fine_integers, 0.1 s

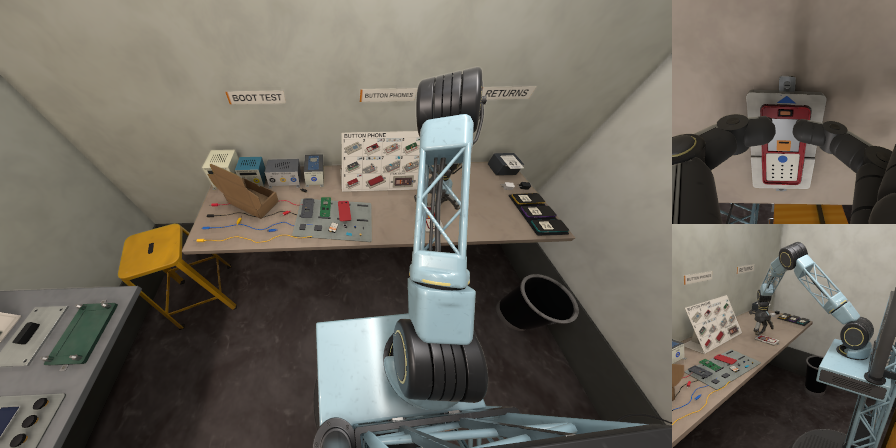R 707 -320 839, 0 -1 -100, -6 -100 1, 15, tips 0 -20 158, 30 123 159, 0 18 160, -30 124 157. Camera 15 195 1639, 61 -6 -79, -9 -100 0
70749,-32002,83946,31284,-954,46,1532,0,-2024,15786,3034,12299,15860,0,1838,16013,-3034,12402,15700

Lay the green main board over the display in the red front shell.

71301,-28536,84228,31294,139,187,1695,0,-2124,15785,3034,12509,15716,0,1909,16009,-3034,12412,15687
